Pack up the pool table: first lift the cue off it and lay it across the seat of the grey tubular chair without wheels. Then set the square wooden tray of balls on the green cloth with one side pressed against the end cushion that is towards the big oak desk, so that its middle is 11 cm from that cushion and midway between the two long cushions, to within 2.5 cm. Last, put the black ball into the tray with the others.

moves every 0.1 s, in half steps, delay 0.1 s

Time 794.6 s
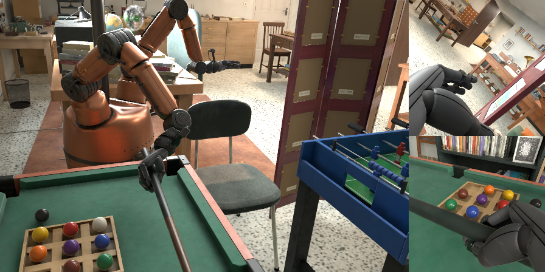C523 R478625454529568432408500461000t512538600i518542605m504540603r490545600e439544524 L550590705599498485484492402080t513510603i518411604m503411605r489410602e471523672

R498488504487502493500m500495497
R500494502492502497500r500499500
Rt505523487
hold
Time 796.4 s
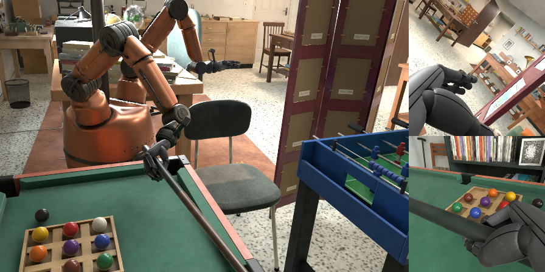C523 R482622466539562432413499450000t513538601i518542605m505540603r490543600e439538531 L550590705599498485484492402080t513510603i518411604m503411605r489410602e471523672

R539486592500472500500
R539488592500474500500
R539488592498474500500
R537490592498474500500
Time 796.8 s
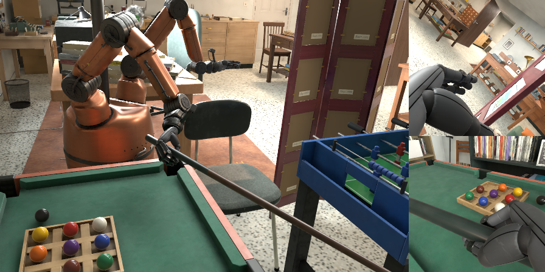C523 R491619487551563442425499433000t513538601i518542605m505540603r490543600e439532538 L550590705599498485484492402080t513510603i518411604m503411605r489410602e471523672

R537490592500474500500
R537490592500472500500
R535492595500472500500
R533492595500474500500
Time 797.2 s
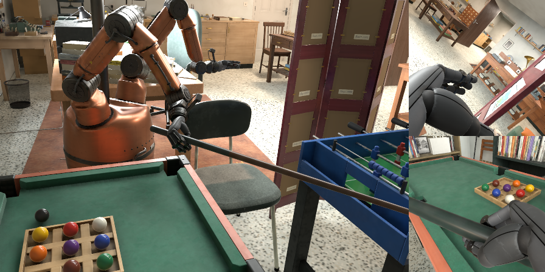C523 R499617508561564454441499419000t513538601i518542605m505540603r490543600e440529545 L550590705599498485484492402080t513510603i518411604m503411605r489410602e471523672

R533494595498474500500
R533496595498474500500
R533496595500474498500
R531496595500472498500
